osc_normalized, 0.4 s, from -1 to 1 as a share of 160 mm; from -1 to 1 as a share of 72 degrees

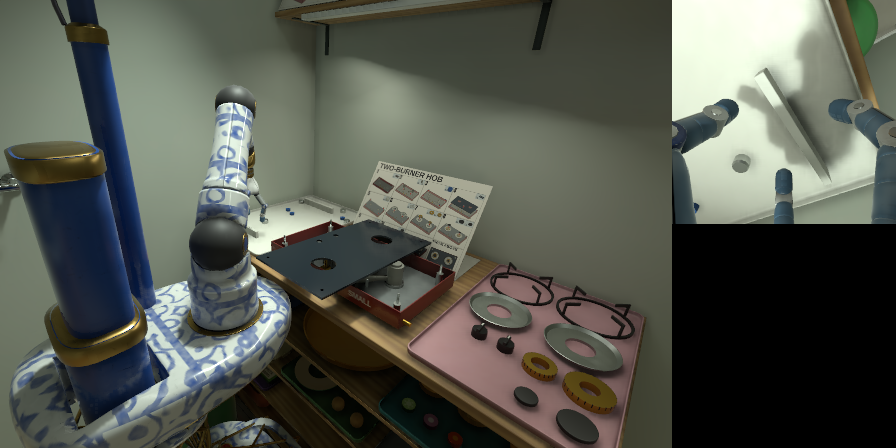R 380 414 69, 2 0 -100, -50 86 -1, 88, tips 0 -52 147, 45 26 147, -45 26 147. Base. Camera -229 -592 527, 67 63 -38, 70 -72 4

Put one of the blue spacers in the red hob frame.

[-0.031, 0.024, -0.163, 0.000, 0.000, 0.000, -0.24, 0.000, 0.000, 0.000, 0.000, 0.000, 0.000, 0.000, 0.000, 0.000, 0.000, 0.000, 0.000]
